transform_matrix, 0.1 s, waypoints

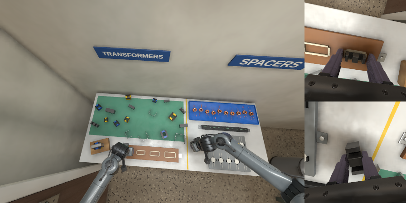R 252 -283 827, 0 0 -100, -37 93 1, 32. L 217 161 830, -1 0 -100, 8 100 0, 55. Base. Head 0 69. Camera 216 0 1733, 36 0 -93, 0 -100 0
right matrix: -0.929 -0.371 -0.003 0.252 -0.371 0.929 0.004 -0.283 0.001 0.005 -1.000 0.827; gripper: 0.032
left matrix: -0.997 0.076 -0.010 0.217 0.076 0.997 0.001 0.161 0.010 0.000 -1.000 0.830; gripper: 0.055
base: 0.000 0.000 0.000
head: 0.001 1.201

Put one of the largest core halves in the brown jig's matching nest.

right matrix: -0.932 -0.363 -0.002 0.252 -0.363 0.932 -0.004 -0.283 0.003 -0.003 -1.000 0.827; gripper: 0.023
left matrix: -0.996 0.088 -0.001 0.217 0.088 0.996 -0.004 0.160 0.001 -0.004 -1.000 0.831
head: -0.006 1.200
